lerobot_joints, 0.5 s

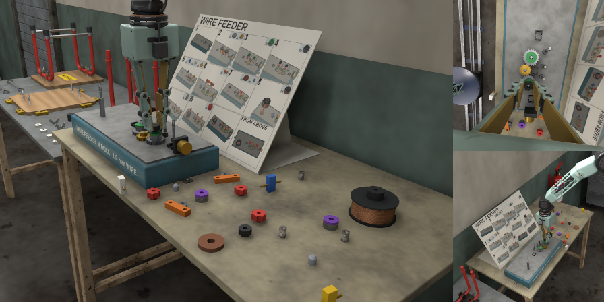R joints -22 46 91 0 43 115, 820 313 951, 0 0 -100, 100 -5 0, 24. Torso joints 157. Base. Camera 309 -643 1308, 57 73 -38, 79 -61 1
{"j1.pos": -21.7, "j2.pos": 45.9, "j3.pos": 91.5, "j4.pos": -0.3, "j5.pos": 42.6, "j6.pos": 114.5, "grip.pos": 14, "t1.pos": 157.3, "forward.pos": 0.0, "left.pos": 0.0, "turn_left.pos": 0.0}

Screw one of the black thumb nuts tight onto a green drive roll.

{"j1.pos": -21.8, "j2.pos": 46.0, "j3.pos": 91.5, "j4.pos": -0.3, "j5.pos": 42.7, "j6.pos": 161.4, "grip.pos": 0, "t1.pos": 157.3, "forward.pos": 0.0, "left.pos": 0.0, "turn_left.pos": 0.0}
